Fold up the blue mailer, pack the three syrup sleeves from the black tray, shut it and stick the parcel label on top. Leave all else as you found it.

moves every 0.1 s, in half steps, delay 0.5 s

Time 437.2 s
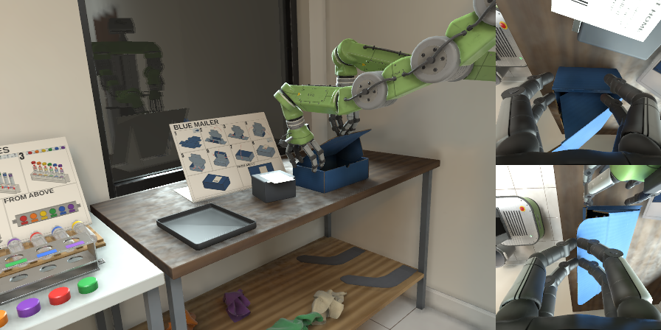C514 R580551564496600506439493579000t519492646i518504647m482506647r482494648e652501529 L548578567524595519439500580076t518546646i518454647m482454647r482546646e585512497

R509564488537500527500 Lm500504502
R506560494539500528500t500503499
R499542505539500528500t500506498i500491496m500492496r500510496 Lm500505503
R491518512533498525500m500492497 Lr500499501
R487502517528498521500i500494498m500492497r500512496 Lm500505504r500498501
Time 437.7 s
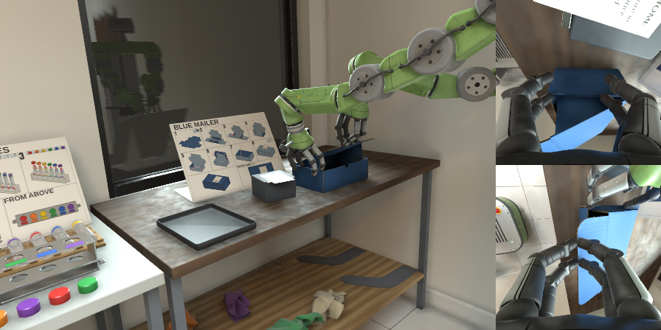C514 R583559560483596522443472577000t519492646i518504647m482506646r482494647e663516521 L549582569525595520441498580076t518546646i518454647m482451645r482546646e583508499

R483492523522500518500t500506498i500493497m500492497
R482492524518500515500 Lr500496501
R477490525516500512500 Lm500501503r500494501
R476492526513498511500m500491497 Lm500497503r500493501
R474496527510498510500i500492497r500512496 Lm500493503r500492501
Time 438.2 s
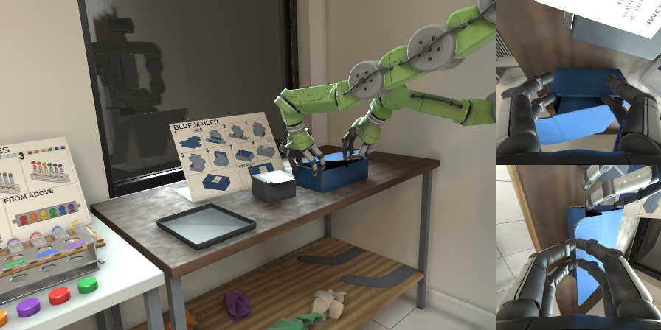C514 R583570559463578550453438563000t519493646i518501645m482505646r482493646e680533511 L549582569526594521440499580076t518546646i518454647m482453645r482548646e582506500

R475502528509500508500t500507498 Lm500488502r500491500
R475512528508500507500t500509497m500489495r500512495 Lm500483502r500490500
R477516527508500507500i500488494m500487494r500514494 Lm500485500r500487501
R482518524t501508497i500490495m500490495r500512495 Lm500496498r500479502
R484514521502502503500i500490496m500490496 Lm500501498r500474502
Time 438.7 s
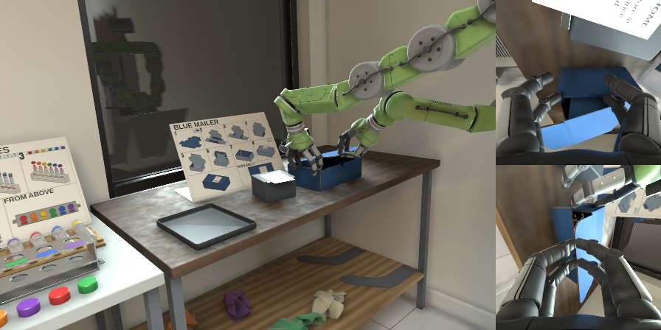C514 R580567564455565561461424551000t518492646i518502646m482505646r482493647e683536510 L548582569525594522440498580076t518546646i518454647m482465646r482551647e582507500

R487508517 Lr500470502
Lr500467502
Lr500465501
Lr500464500
Lr500464500
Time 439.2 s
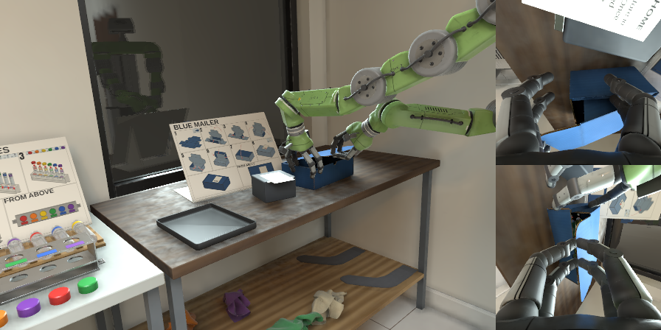C514 R576569570451558565464418546000t518492647i518503646m482505647r482494647e681537511 L547583570522594524440494580076t518546646i518454647m482452648r482562644e584511498

Lr500466499
Lr500468498
L518526487r500470498
Lr500473498
R496502505 Lr500477499
